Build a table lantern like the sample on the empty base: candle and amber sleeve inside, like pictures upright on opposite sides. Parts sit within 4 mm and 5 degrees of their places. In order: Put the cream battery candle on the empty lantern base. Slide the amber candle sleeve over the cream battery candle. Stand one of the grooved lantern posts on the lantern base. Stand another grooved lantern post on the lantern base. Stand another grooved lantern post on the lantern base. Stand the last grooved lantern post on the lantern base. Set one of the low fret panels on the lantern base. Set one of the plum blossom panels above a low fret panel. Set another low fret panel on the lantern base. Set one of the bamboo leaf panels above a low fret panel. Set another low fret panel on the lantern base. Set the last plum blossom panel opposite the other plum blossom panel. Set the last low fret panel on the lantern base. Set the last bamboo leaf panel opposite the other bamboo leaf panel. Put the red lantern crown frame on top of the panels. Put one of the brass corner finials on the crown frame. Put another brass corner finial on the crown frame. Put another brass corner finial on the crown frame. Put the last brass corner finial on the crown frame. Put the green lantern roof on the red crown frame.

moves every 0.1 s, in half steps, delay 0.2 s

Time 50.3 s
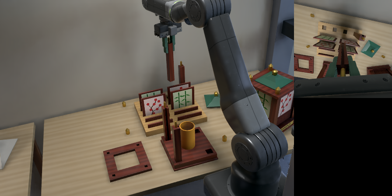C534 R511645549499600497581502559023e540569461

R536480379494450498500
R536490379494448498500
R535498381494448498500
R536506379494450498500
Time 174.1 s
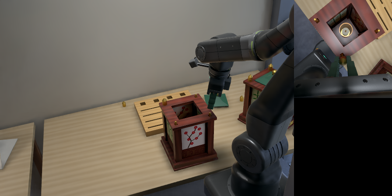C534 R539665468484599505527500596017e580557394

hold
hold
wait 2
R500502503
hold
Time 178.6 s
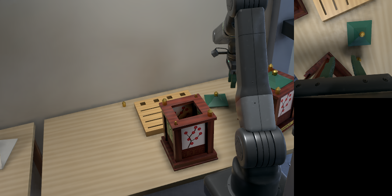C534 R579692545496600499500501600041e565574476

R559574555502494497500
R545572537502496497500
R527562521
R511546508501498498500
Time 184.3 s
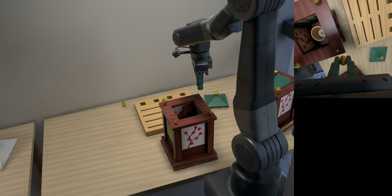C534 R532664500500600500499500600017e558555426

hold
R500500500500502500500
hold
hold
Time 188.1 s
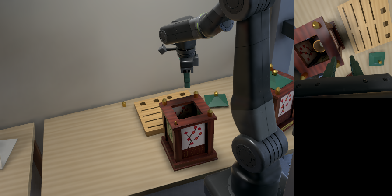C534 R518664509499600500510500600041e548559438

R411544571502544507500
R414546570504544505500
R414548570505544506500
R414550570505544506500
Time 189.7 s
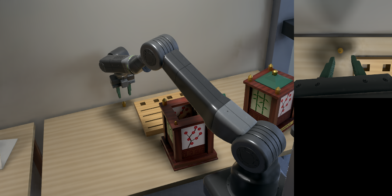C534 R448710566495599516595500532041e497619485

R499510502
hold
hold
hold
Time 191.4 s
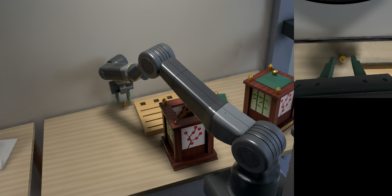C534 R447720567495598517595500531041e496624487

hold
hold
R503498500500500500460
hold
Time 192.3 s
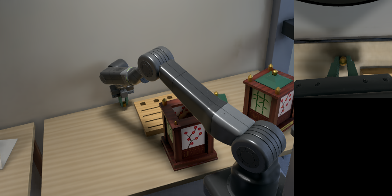C534 R447723567495598517595500531017e495626487

R501482498
R501466498
R504452498
R504448498
R503464500
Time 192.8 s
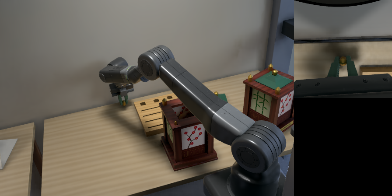C534 R447719567495598517595500531017e496622486

hold
hold
R501498498
R502494494
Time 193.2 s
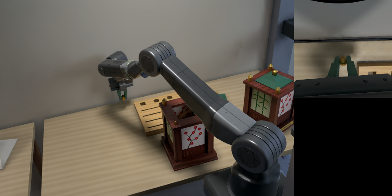C534 R447713567495598517595500531017e497620485

R504484478
R510470457
R517458430
R526448409500502500500
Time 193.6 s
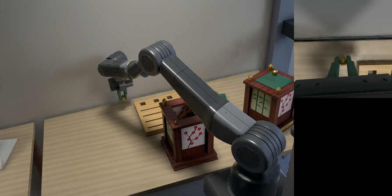C534 R447711564495598517595500531017e498614482

R534446398
R541446396498502499500
R544448395
R546448397498502499500
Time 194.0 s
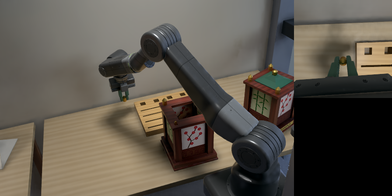C534 R453701545495598517595500530017e504593469

R547448398
R549448399498502499500
R553450400
R556452399498502499500
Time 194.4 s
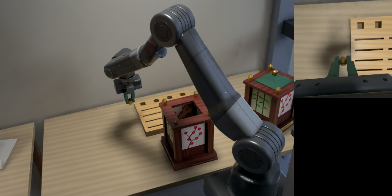C534 R463690523495598517596500529017e515576453

R558452401
R558452401500502500500
R559452402499504502500
R562452404
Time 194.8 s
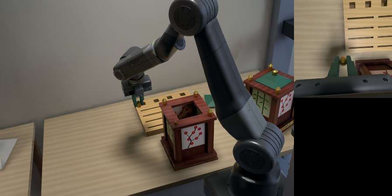C534 R475680502496598517596499528017e530563437

R564454405498502499500
R567458405
R568460406498502499500
R570464410
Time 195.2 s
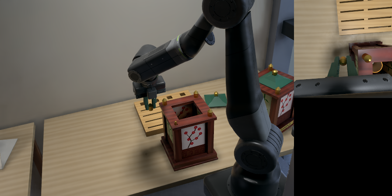C534 R489670481495598517596500526017e550556421

R567476425
R557490441
R538504463
R520514483
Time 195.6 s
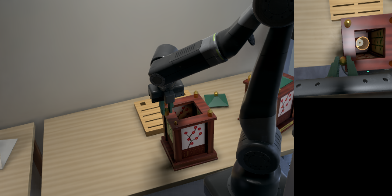C534 R503664464495598517597500526017e572555411

R508512493
hold
hold
hold
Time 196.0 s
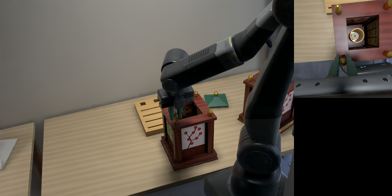C534 R508666460496598517597500526017e574555411

hold
hold
R498500503
hold
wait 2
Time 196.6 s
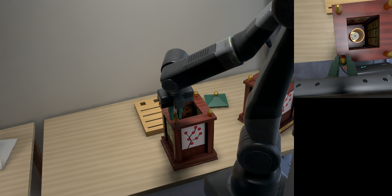C534 R507666460496598517597500526017e573555411

R500506500
R502512501
R502514501
R500514500
R500518500
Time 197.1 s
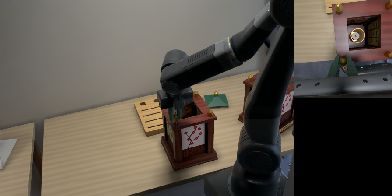C534 R507668460496598517597500526017e572555411

R500518500
R503512500
hold
hold
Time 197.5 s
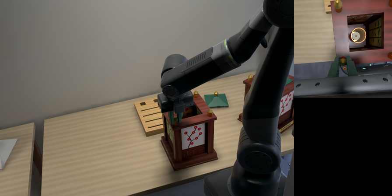C534 R507671460496598517597500526017e569554412

hold
R500502500500500500516
hold
hold
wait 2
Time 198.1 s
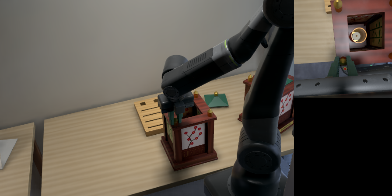C534 R507671460495598517597500526018e570554412

hold
R502486501
R502460501
R503438512
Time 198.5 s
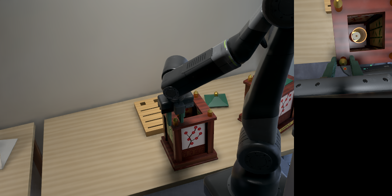C534 R507671460496598517597500526033e570554412

R506430532
R513442562498502499509
R524468591497502498500
R535492609497500498500
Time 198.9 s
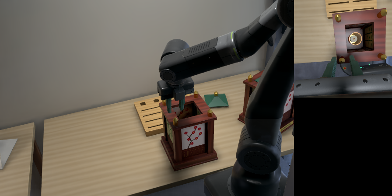C534 R509657467495599516597500525033e576555409

R542506614497500498500
R547516613497502498500
R550524610496502499500
R554528608496502499500
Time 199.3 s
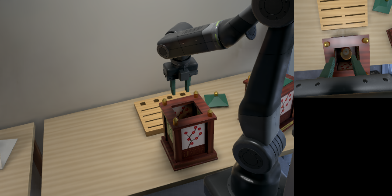C534 R517657491497599513597500525042e563554416

R556530605497502498500
R557534603497500498500
R558538602497500498500
R561542599497502498500
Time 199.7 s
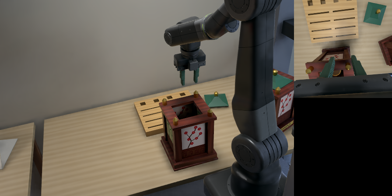C534 R528664514497600509597501524042e554557434

R563544595497502498500
R563548593497502498500
R564554588496502499500
R564560584496500499500
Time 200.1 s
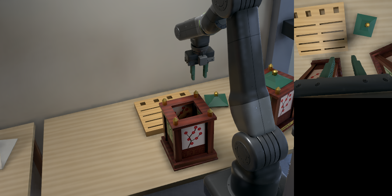C534 R541673535498600505597500523042e551564455

R565566579497500498500
R563574570497502498500
R558584559497502498500
R549588545
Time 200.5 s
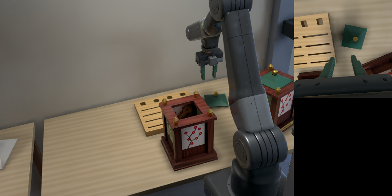C534 R556689554499600501598501522042e554575476

R532584527
R516568512500500500500
R508548503
R503528500
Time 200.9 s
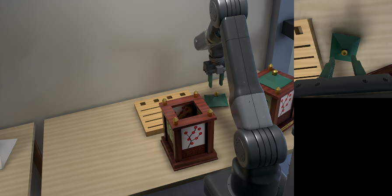C534 R562704560499600500598501522042e556586489

hold
hold
hold
hold
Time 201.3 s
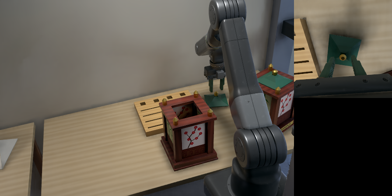C534 R563708560500600500598500522042e556588491

hold
R498498496
R499498494
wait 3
R500514500
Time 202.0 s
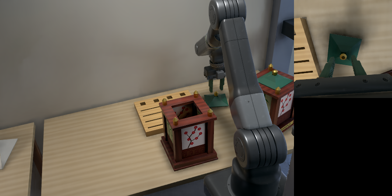C534 R563708560500600500598500522042e556587491

R500528500501500498500
R501532498
R500522497
R500510497
hold
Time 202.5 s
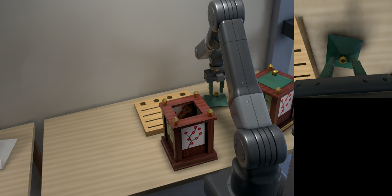C534 R563714560500600500598500522042e555590493

hold
R500500497500500500460
R500500497500500500460
R501498498500500500460
hold
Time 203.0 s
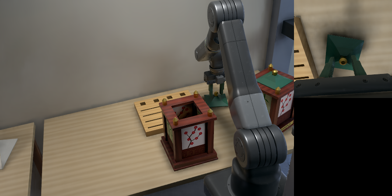C534 R563715560500600500598500522042e555591494

R498498499500500500479
R498498499
R498496499
R501482498
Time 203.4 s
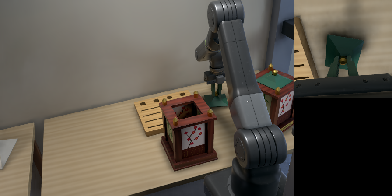C534 R563715560500600500598500522019e555591494

R500466497
R500452497
R500448497
R500466500
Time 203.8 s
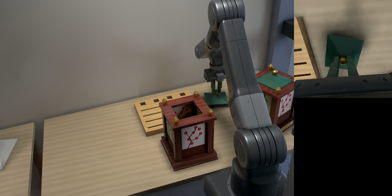C534 R563709560500600500598500522019e555588491

hold
hold
R500498497
R500492497
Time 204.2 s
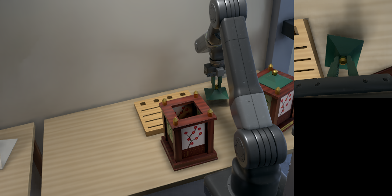C534 R563705560500600500598500522019e556586489

R498472496
R492446494
R479416484500498500500
R466396472500494500500
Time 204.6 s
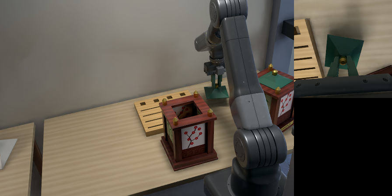C534 R562699559500600500598500522019e556583486

R453394457500492500500
R443402442500492500500
R440410430500490500500
R439418421500488500500
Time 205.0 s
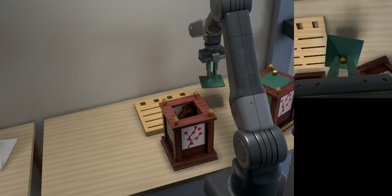C534 R553678551500600501596500527019e553571470

R438426416499490502500
R439432411497490500500
R441436405498490499500
R443442399500488500500
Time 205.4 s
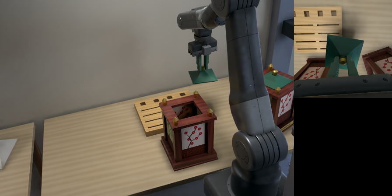C534 R540661533500600500594500534019e552562450

R444448395499488502500
R448454393499490502500
R452462388499490502500
R455474383500490500500
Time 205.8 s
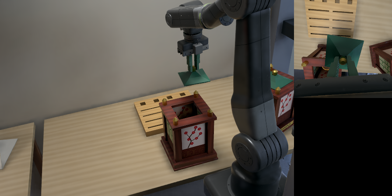C534 R528650511500600501591499542019e556556430

R461494383498490499500
R470518390497492500500
R484546418499494502500
R494564448499496502500
